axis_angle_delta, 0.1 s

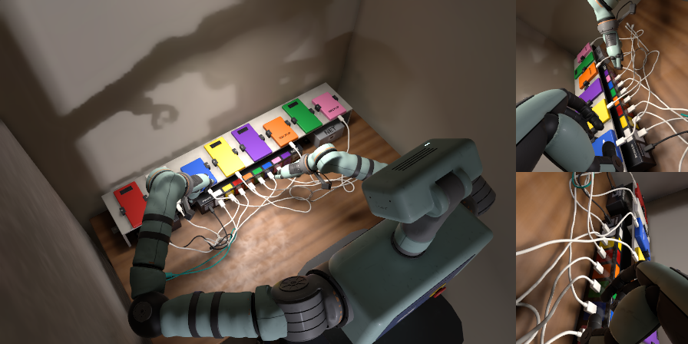R 464 -78 884, 35 -16 -92, 43 90 1, 9, tips 14 24 91, 14 55 92, 5 36 62. L 473 228 1042, 9 2 -100, -26 97 0, 9, tips 15 -24 90, 14 -55 92, 5 -36 62. Base. Camera -86 446 2074, 44 -32 -84, -56 -83 2

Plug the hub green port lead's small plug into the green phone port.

right position: -2.1 -4.8 0.2; rotation: 0.00 0.08 -1.00 13.5; gripper: 1.0; thumb: 0.0 0.0 0.0; index: 0.0 0.0 0.0; middle: 0.0 0.0 0.0
left position: 0.0 0.0 0.0; gripper: 0.9; thumb: 0.0 0.0 0.0; index: 0.0 0.0 0.0; middle: 0.0 0.0 0.0
